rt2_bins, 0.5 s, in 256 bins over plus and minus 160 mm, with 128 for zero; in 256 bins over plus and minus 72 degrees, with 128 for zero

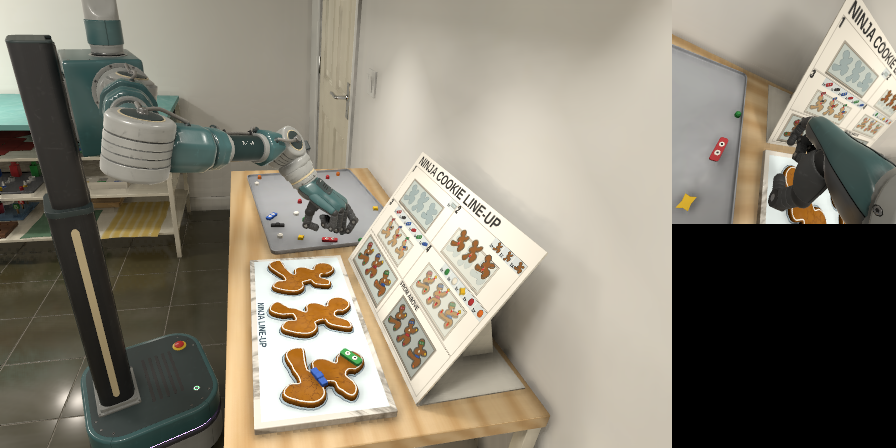R 393 -451 73, -1 0 -100, 73 -68 -1, 29, tips 16 16 107, 16 78 107, 6 43 74, -10 40 66, -21 39 60. Base. Camera -67 -1187 554, 48 74 -46, 85 -52 5

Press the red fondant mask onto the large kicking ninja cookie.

0 161 177 103 128 128 144 178 128 128 128 128 128 128 128 128 128 128 128 128 128 128 128 128 128 128
